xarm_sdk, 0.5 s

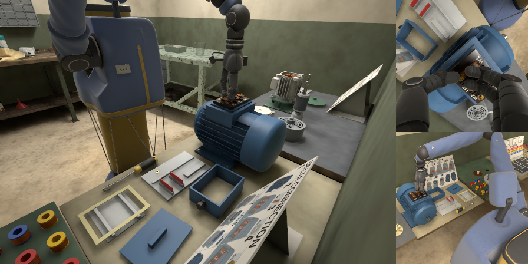R 692 137 268, 0 0 -100, -79 62 0, 9, tips 0 -16 159, 15 15 160, -15 15 160. Camera 1155 -418 534, -65 57 -51, 65 76 2
arm.set_servo_cartesian([692.1, 137.0, 268.2, 180.0, -0.2, -128.2])
arm.set_gripper_position(50)
arm.move_thumb(0.0, -16.3, 158.7)
arm.move_index(15.2, 14.8, 159.7)
arm.move_middle(-15.2, 15.4, 160.4)

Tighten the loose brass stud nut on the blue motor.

arm.set_servo_cartesian([700.5, 135.2, 269.2, 179.9, 0.0, -68.8])
arm.move_thumb(0.0, -15.6, 158.9)
arm.move_index(15.2, 14.8, 159.5)
arm.move_middle(-15.2, 15.9, 160.5)
